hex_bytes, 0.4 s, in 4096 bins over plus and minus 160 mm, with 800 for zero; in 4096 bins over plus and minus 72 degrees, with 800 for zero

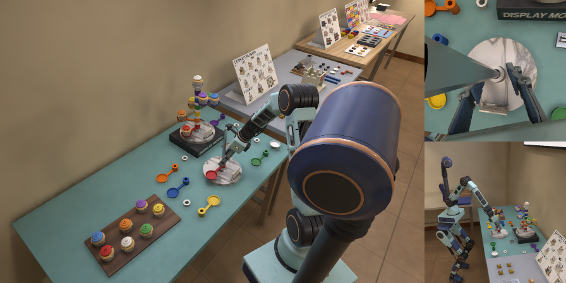R 95 904 943, -40 90 15, 36 0 93, 48. Base. Camera 996, 3 64 76, 100 -4 0

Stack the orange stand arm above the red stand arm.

7AC75159C7A77748DAA6C800800800
